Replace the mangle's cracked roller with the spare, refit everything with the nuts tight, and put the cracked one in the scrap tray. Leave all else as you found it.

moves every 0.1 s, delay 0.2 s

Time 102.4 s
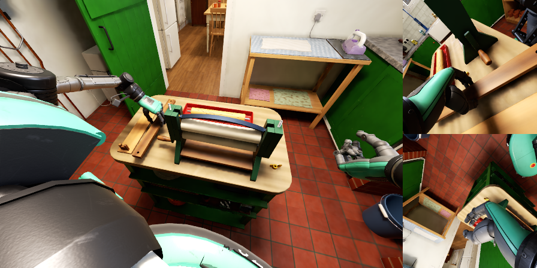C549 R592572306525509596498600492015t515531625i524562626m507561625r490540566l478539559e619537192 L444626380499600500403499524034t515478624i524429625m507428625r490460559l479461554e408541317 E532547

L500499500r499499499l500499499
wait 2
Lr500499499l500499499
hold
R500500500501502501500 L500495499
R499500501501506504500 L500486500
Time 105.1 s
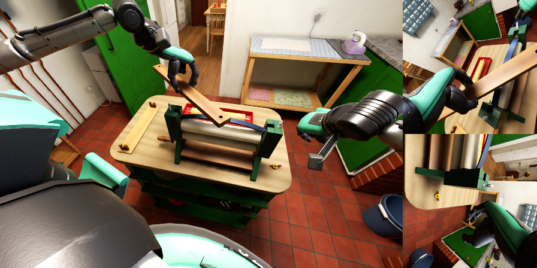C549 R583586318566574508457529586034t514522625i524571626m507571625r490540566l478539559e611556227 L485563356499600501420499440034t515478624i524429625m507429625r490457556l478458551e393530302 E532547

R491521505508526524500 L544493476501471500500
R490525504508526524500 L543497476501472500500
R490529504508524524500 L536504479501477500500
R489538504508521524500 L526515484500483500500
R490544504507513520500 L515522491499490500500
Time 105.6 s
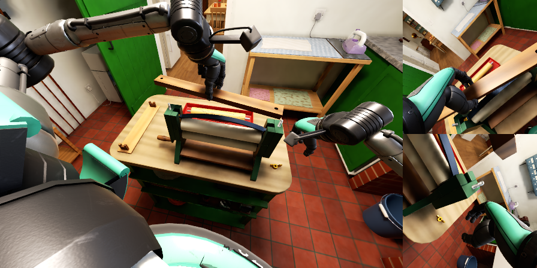C549 R577596320530595496494506600034t514522625i524571626m507571625r490540566l478539559e606566226 L507560343499600501458501409034t515478624i524429625m507429625r490457556l478458551e412524320 E532547

R492546504506503513500 L506521496
R495541503505496506500 L501514499
R497531502503493502500 L499506500
R499518501502494500500
hold
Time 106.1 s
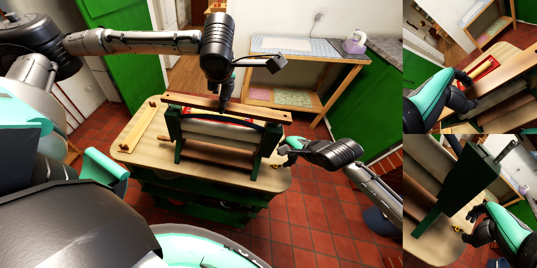C549 R571619323500600504509496599034t514522625i524571626m507571625r490540566l478539559e602577218 L515569339499600500474500403034t516478624i524429625m507429625r490457556l478458551e423524326 E532547

L500499499500499500500
hold
hold
R500500499
hold
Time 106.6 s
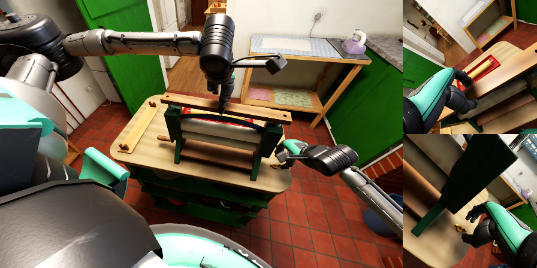C549 R571622323500600505505495600034t514522625i524571626m507571625r490540566l478539559e601578216 L515569339499600500475500403034t516478624i524429625m507429625r490457556l478458551e423525326 E532547

hold
Lt505465488m498517494
L500500500
L500501501500500499500
L500502501499500499500
L500503501498500499500t502465487m500516494
L500503501498500499500
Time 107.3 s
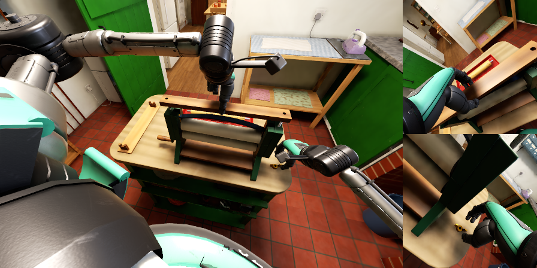C549 R571622323500600505505495600034t514522625i524571626m507571625r490540566l478539559e601578216 L515569339500600500475500403034t518478624i523429625m505430625r490457556l478458551e423525326 E532547

hold
hold
L500499500
Lt501465487
hold
hold
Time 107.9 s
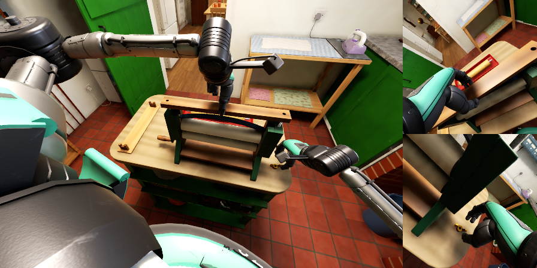C549 R571622323500600505505495600034t514522625i524571626m507571625r490540566l478539559e601578216 L515571340501600498475498403034t517478624i523429625m506429625r490457556l478458551e422526326 E532547

L499497500500501499500
L499494500500503499500
L499492500500504499500
L500493500
L500495500500502500500t501465488
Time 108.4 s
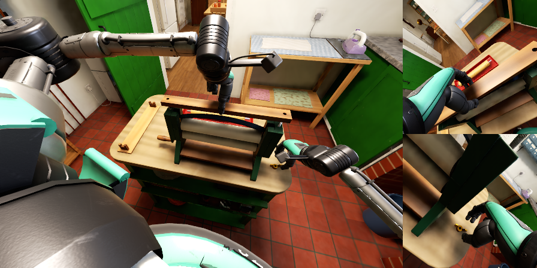C549 R571622323500600505505495600034t514522625i524571626m507571625r490540566l478539559e601578216 L514569340502600498472499404034t516478624i523429625m506429625r490457556l478458551e421526325 E532547

hold
hold
hold
hold
L499502500500499499500
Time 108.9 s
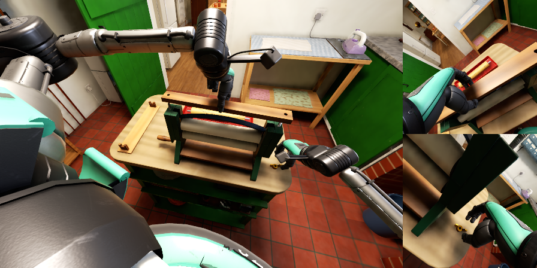C549 R571622323500600505505495600034t514522625i524571626m507571625r490540566l478539559e601578216 L514568340502600498470499405034t515478624i523429625m506429625r490457556l478458551e421525325 E532547

L498505500e496500499
L498506500499499499500e496499499
L498505500499499499500
hold
L499501500500500499500
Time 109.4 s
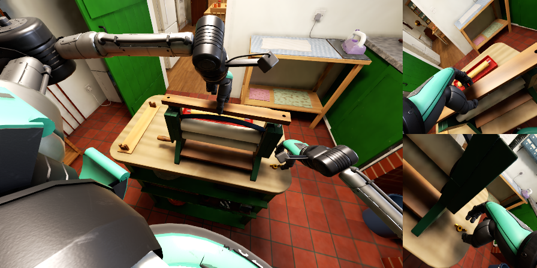C549 R571622323500600505505495600034t514522625i524571626m507571625r490540566l478539559e601578216 L514570340503600497471498404034t515478624i523429625m506429625r490457556l478458551e420526325 E532547

L500499500
hold
hold
L501499499500499500500
L502499499500498500500
L503499499501497500500
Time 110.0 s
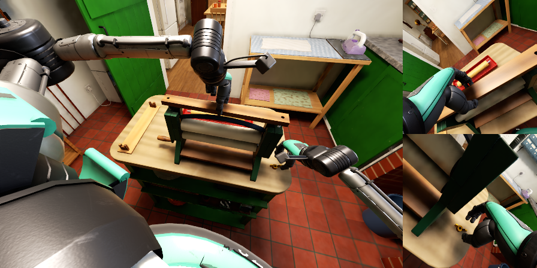C549 R571622323500600505505495600034t514522625i524571626m507571625r490540566l478539559e601578216 L514571340504600497471498404034t515478624i523429625m506429625r490457556l478458551e419526324 E532547

L503499499
L502500499500498500500
hold
hold
hold
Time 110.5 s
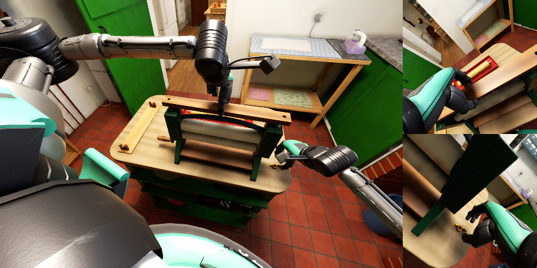C549 R571622323500600505505495600034t514522625i524571626m507571625r490540566l478539559e601578216 L515571340504600498475499403034t515478624i523429625m506429625r490457556l478458551e421526325 E532547

hold
L500502500
L499505500499500500500
L499509499
L500509500
L500506500
